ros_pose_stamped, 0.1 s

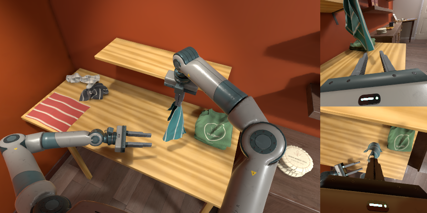R 654 46 352, 16 7 -99, 5 -100 -6, 3. L 552 148 129, 46 -87 -19, -88 -47 0, 45. Base. Camera 70 -114 983, 62 26 -74, 41 -91 2
right_pose: {position: {x: 0.6544, y: 0.0464, z: 0.3519}, orientation: {x: -0.996, y: -0.020, z: -0.079, w: 0.034}}
right_gripper: {position: 0.0025}
left_pose: {position: {x: 0.5517, y: 0.1477, z: 0.1293}, orientation: {x: 0.661, y: -0.397, z: 0.547, w: 0.326}}
left_gripper: {position: 0.0455}
base: {forward: 0.0000, left: 0.0000, turn_left: 0.000}

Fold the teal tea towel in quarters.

right_pose: {position: {x: 0.6544, y: 0.0464, z: 0.3521}, orientation: {x: -0.996, y: -0.020, z: -0.079, w: 0.034}}
right_gripper: {position: 0.0000}
left_pose: {position: {x: 0.5516, y: 0.1478, z: 0.1293}, orientation: {x: 0.661, y: -0.397, z: 0.547, w: 0.326}}
base: {forward: 0.0000, left: 0.0000, turn_left: 0.001}
